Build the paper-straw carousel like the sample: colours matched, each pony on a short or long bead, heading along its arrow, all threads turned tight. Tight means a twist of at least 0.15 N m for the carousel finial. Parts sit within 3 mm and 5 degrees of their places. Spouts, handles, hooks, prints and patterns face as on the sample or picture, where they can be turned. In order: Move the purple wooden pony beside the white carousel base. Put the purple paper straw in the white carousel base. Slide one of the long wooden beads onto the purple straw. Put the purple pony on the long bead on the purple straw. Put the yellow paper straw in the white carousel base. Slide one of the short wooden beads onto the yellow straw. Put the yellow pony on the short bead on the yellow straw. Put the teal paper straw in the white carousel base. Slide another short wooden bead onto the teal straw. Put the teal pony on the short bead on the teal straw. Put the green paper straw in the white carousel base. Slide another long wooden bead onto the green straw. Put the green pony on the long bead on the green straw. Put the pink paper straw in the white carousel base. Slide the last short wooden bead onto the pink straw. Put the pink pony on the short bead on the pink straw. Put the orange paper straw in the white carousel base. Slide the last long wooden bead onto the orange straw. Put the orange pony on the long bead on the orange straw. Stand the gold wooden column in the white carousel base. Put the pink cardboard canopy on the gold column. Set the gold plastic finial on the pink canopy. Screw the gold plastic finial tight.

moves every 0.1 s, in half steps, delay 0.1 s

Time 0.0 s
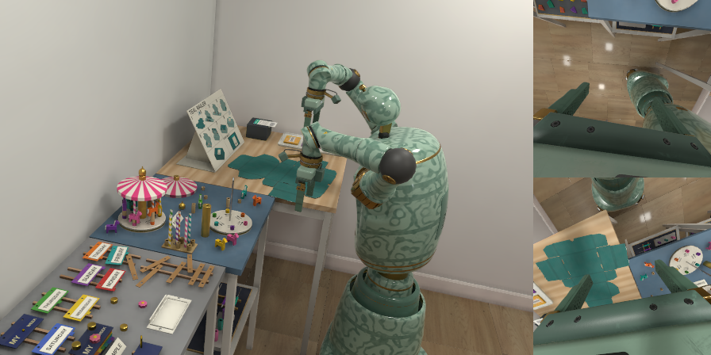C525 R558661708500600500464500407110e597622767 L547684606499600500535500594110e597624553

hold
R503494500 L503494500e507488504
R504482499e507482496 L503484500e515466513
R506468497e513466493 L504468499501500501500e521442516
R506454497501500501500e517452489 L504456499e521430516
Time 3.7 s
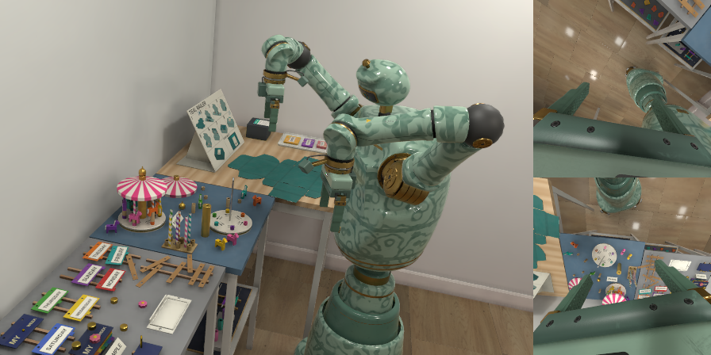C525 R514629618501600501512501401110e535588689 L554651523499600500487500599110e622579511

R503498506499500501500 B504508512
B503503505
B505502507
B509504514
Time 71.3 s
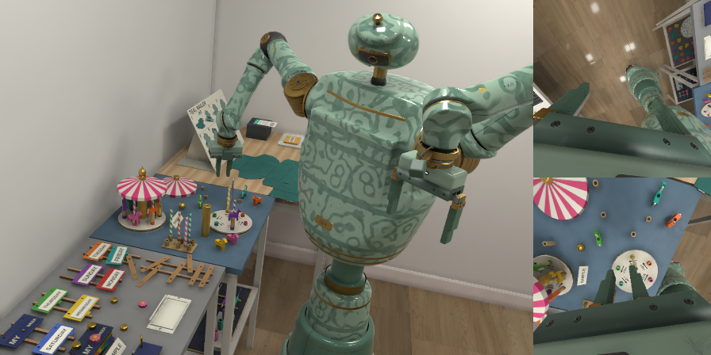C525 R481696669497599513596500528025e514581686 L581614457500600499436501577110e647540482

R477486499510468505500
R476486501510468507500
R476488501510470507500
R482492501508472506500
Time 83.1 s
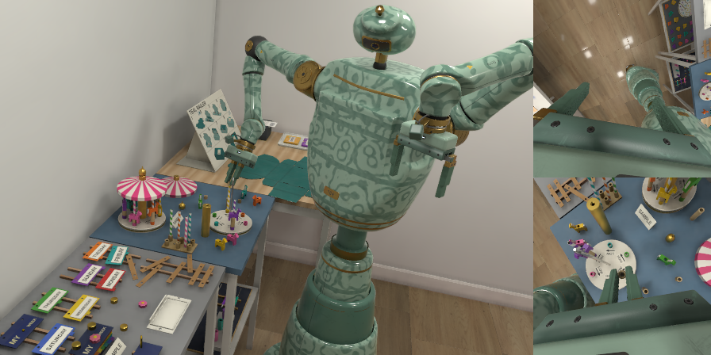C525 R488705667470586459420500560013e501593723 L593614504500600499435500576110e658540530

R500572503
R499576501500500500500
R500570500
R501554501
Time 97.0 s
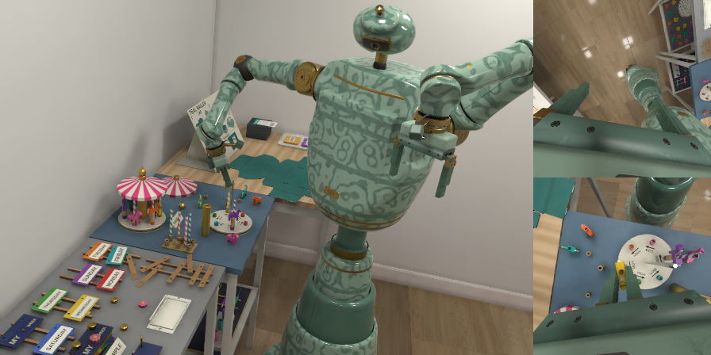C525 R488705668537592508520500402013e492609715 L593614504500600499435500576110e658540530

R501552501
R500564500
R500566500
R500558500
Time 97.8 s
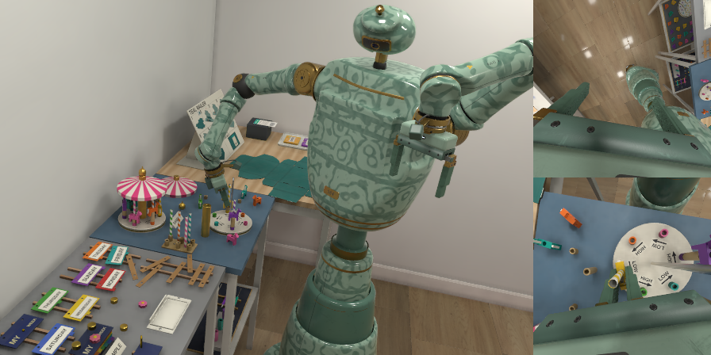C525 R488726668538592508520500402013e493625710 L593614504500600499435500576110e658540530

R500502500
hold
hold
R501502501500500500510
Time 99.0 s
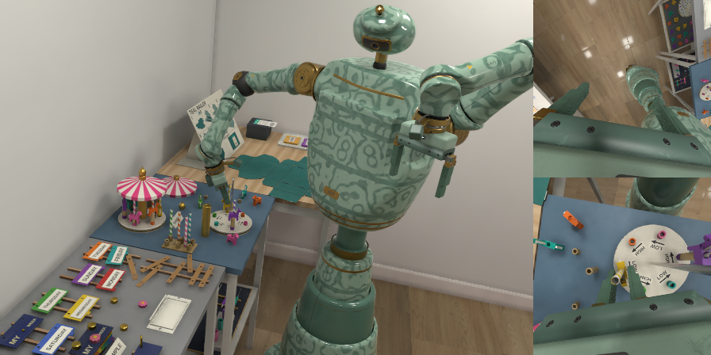C525 R488720668537592508520500402020e493623711 L593614504500600499435501576110e658540530

R500414500500500500500
R499428499500498500495
R497452494
R491474481500494503500
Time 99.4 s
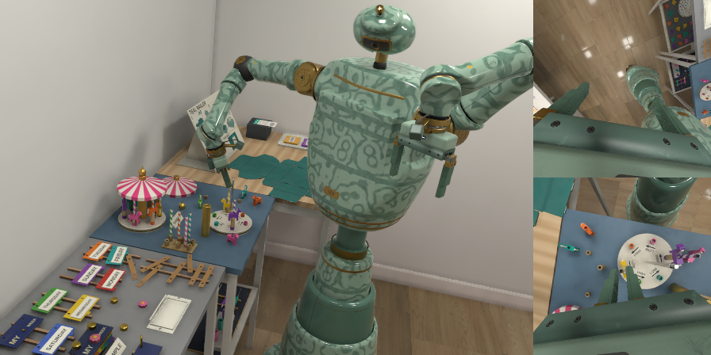C525 R488704668536593508521501402015e492610715 L593614504500600499435501576110e658540530

R481490463498486507500
R469498444497476511500
R461502427495470513500
R456502415494468514500
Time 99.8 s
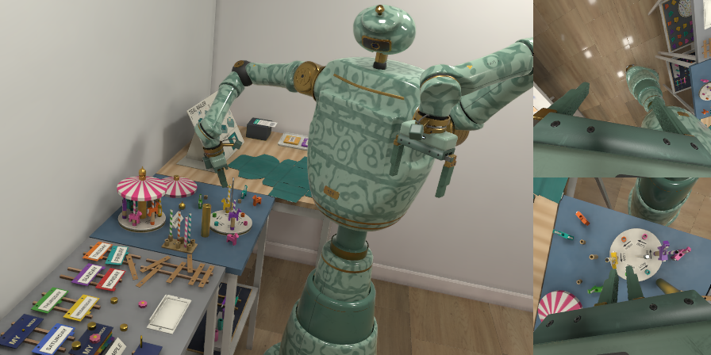C525 R483702659530595511533501406015e491614713 L593614504500600499435501576110e658540530

R453502412493468515500
R454502414491468517500
R456502413491466517500
R456502413490466515500
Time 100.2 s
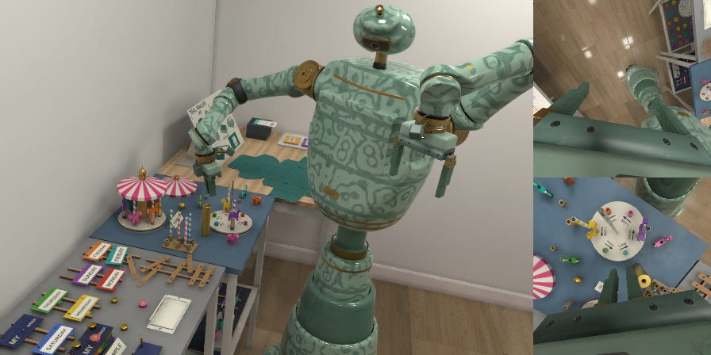C525 R473703641517598511554500416015e487628702 L593614504500600499435501576110e658540530

R454502411488466514500
R457504414488468514500
R460504417488470514500
R467504430488474511500
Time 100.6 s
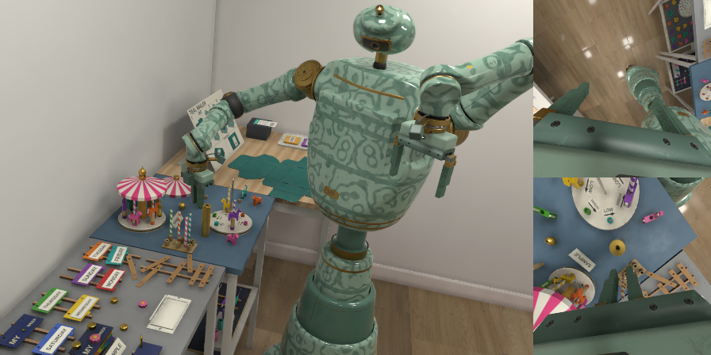C525 R464704622505600506573500432015e484637688 L593614504500600499435501576110e658540530

R474502450490480507500
R485504473494488506500
R493504490
R500504497
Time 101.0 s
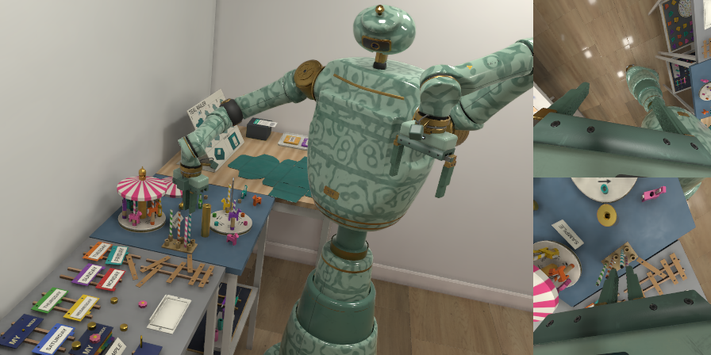C525 R459705613500600501581501441015e484641680 L593614504500600499435501576110e658540530

hold
hold
hold
R503514506
R505530509
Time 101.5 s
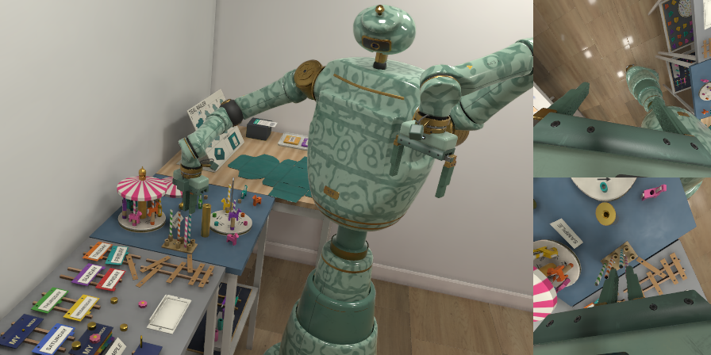C525 R459705612500600501581501441015e484641680 L593614504500600499435500576110e658540530

R504536507
R501532504
R501522501
R501514501
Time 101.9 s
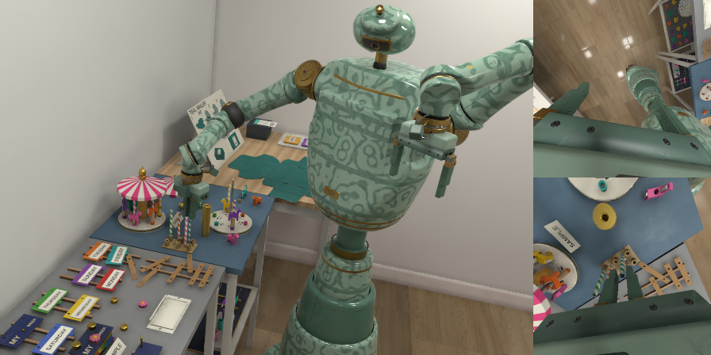C525 R460712614500600501581501441015e485644680 L593614504500600499435500576110e658540530

hold
hold
hold
R500500500499500499493
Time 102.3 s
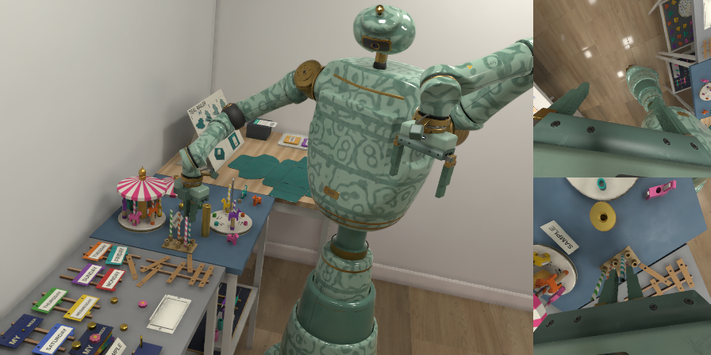C525 R460713614500600501581501441015e486644680 L593614504500600499435500576110e658540530

hold
R501500501500500500500
hold
hold
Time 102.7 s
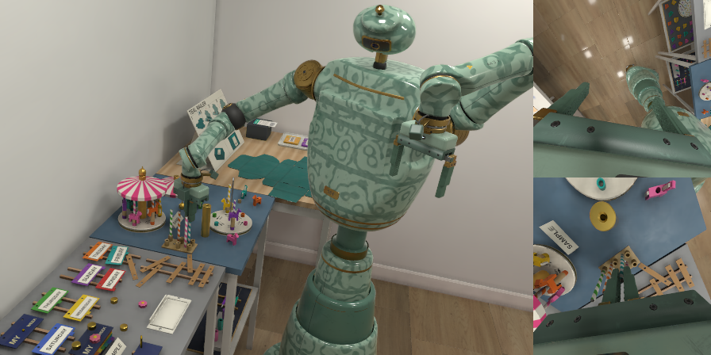C525 R460714614500600500581500441007e486644680 L593614504500600499435500576110e658540530

hold
R500486500
R500468500
R500440500
R500420503
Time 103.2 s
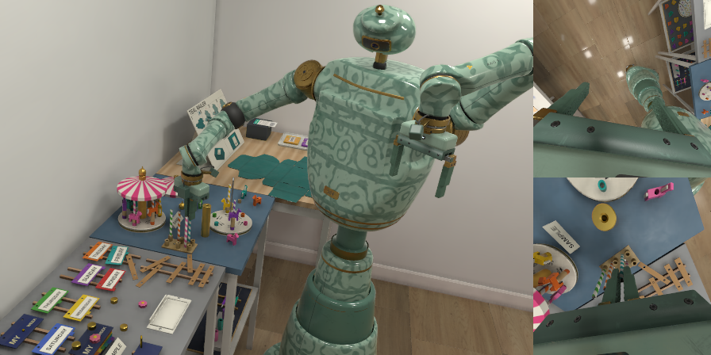C525 R460711614500600500581500441007e485643680 L593614504500600499435500576110e658540530

R504404507500502500500
R512400519500504500500e485456528
R526410539501510499500
R539430559501516499500
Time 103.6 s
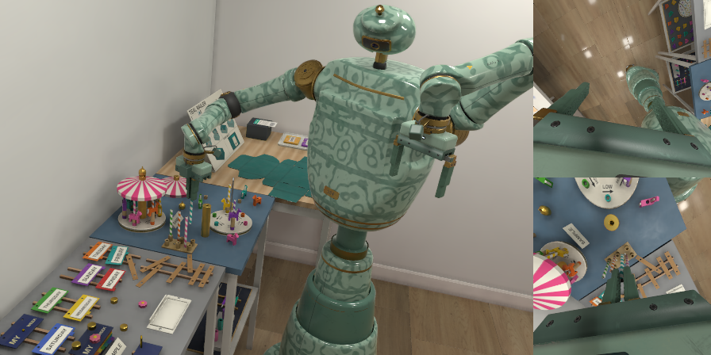C525 R461692615499600500580501440007e482635685 L593614504500600499435500576110e658540530

R547456576501522499500
R554480584500524497500
R552500581500522497500
R545514571500518500500
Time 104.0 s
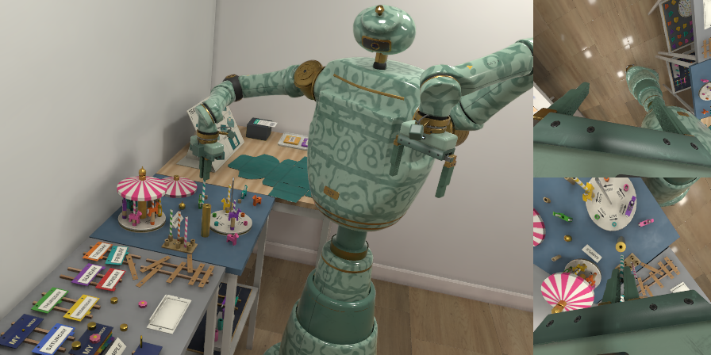C525 R470682630500600501571501429007e484623701 L593614504500600499435500576110e658540530

R533540549500514500500
R519564529500508497500
R508580514
R503584506
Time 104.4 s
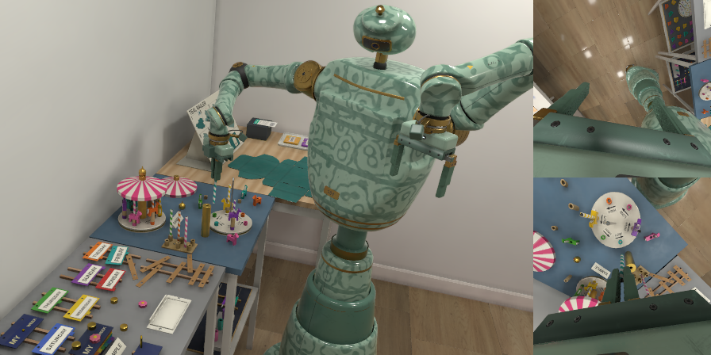C525 R477689641500600500563500422007e489616710 L593614504500600499435500576110e658540530

R503568500
R503542500
R500518500
R500506500
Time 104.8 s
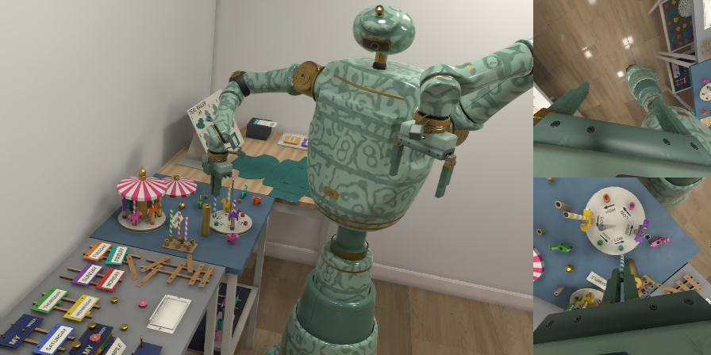C525 R478703641501600500563500422007e490623708 L593614504500600499435500576110e658540530

hold
hold
R510502507
R515506513
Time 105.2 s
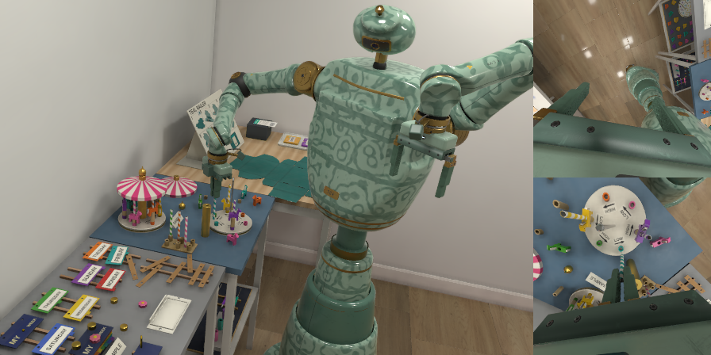C525 R478704641501600500563500422007e490623708 L593614504500600499435500576110e658540530

R514508512
R510508507
R506510503
R501514501
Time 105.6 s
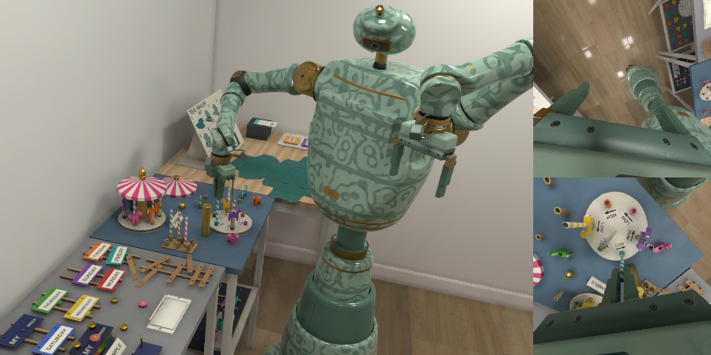C525 R480706644501600500563500422007e490622709 L593614504500600499435500576110e658540530

R500514500
R500512500
hold
hold
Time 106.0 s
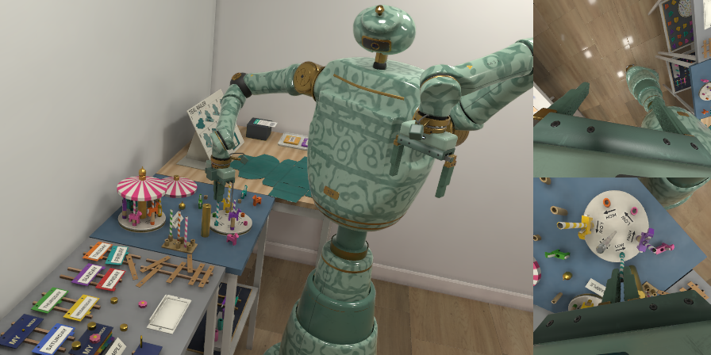C525 R480709644501600500563500422007e491624709 L593614504500600499435500576110e658540530

hold
R500506500
R500512500
R500510500
R500504500500500500507
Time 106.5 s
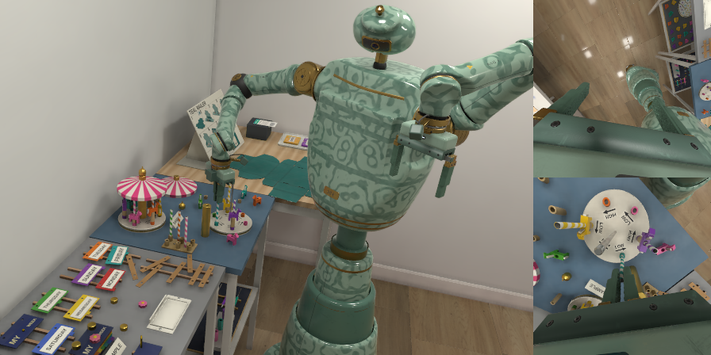C525 R480710644501600500563500422007e491625708 L593614504500600499435500576110e658540530

R500502500
hold
hold
hold
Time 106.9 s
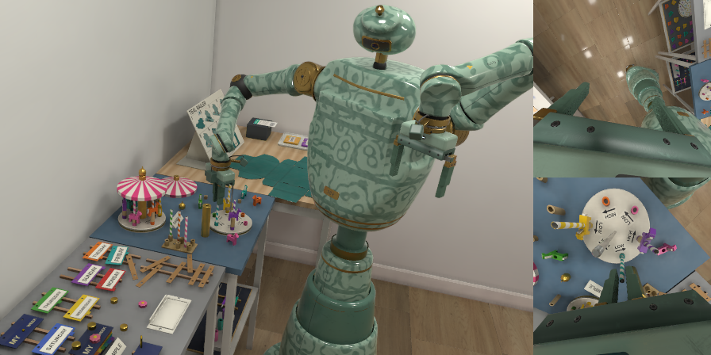C525 R480711644501600500563500422014e491625708 L593614504500600499435500576110e658540530

hold
hold
hold
hold
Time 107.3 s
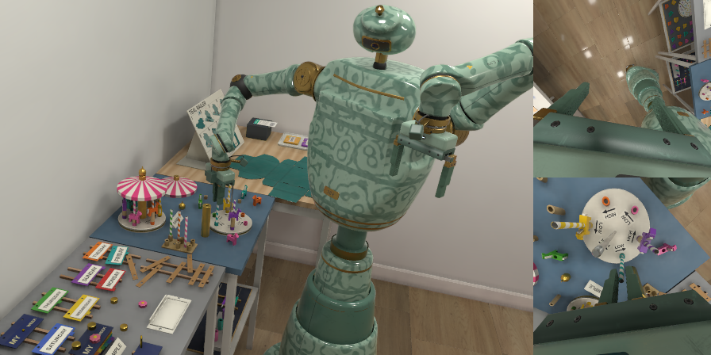C525 R480711644501600500563500422014e491625708 L593614504500600499435500576110e658540530

hold
R500488500
R500474500
R500462500
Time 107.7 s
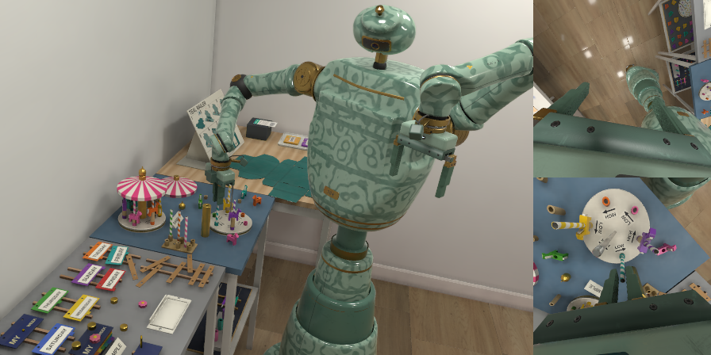C525 R480710644501600500563500422014e491625708 L593614504500600499435500576110e658540530

R500458503500502500511
R498466510501504499500
R492478521504506496500
R485490542507510490500
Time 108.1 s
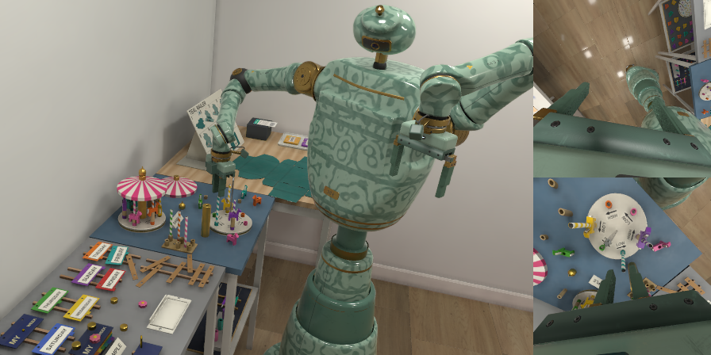C525 R480703644501600501562500421025e490620710 L593614504500600499435500576110e658540530

R477498563510516485500
R471508577510520482500
R469516584512524481500
R469526587513524479500
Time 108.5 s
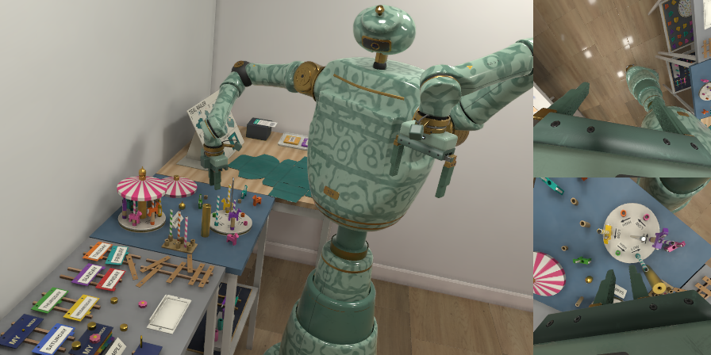C525 R475702656511599507553500415025e491613713 L593614504500600499435500576110e658540530

R469534587512524478500
R469538587511524476500
R469540587511524476500
R469540587509524478500
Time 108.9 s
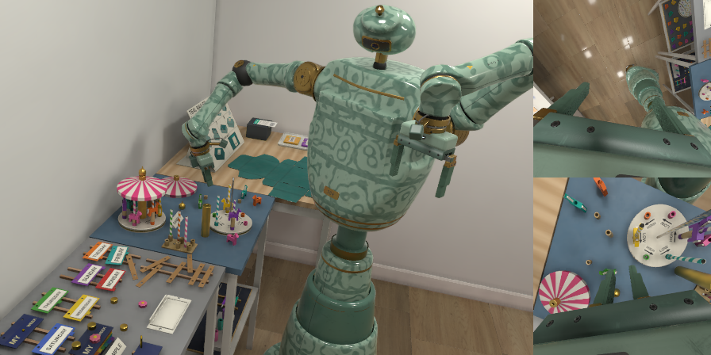C525 R469709674529595511537500407025e491614713 L593614504500600499435500576110e658540530

R469540584508522479500
R471538574506520480500
R477536560505518485500
R485532539503512489500
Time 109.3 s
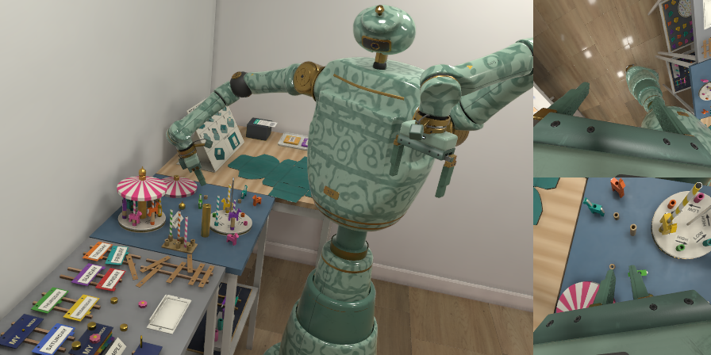C525 R462717691546588510521500402025e490625708 L593614504500600499435500576110e658540530

R492526521503506494500
R497518508
R498510504
hold
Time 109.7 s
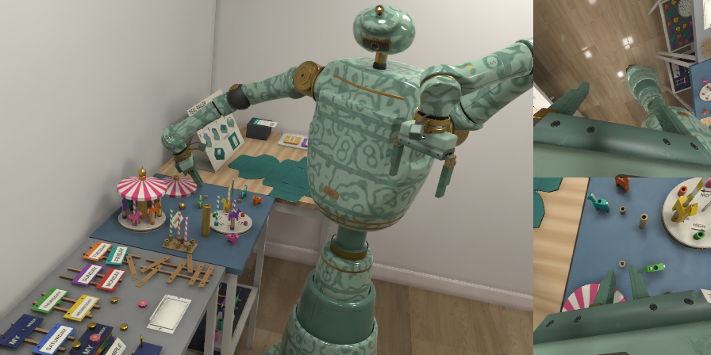C525 R460723697552585508515500401025e490633701 L593614504500600499435500576110e658540530

hold
hold
R516514502
R530530505
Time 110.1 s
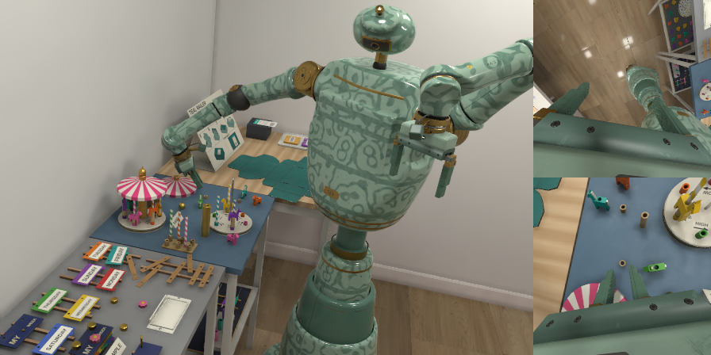C525 R460724697551586508515500401025e490633701 L593614504500600499435500576110e658540530

R531540506
R523542503
R511538500
R506530500
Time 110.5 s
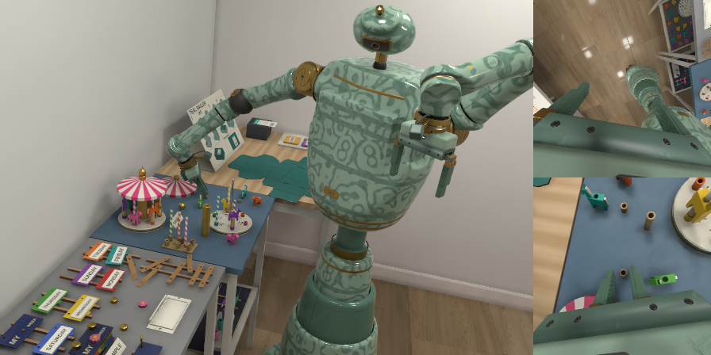C525 R466732698551585508515500401025e492637701 L593614504500600499435500576110e658540530

R503518500
R500510500
hold
hold
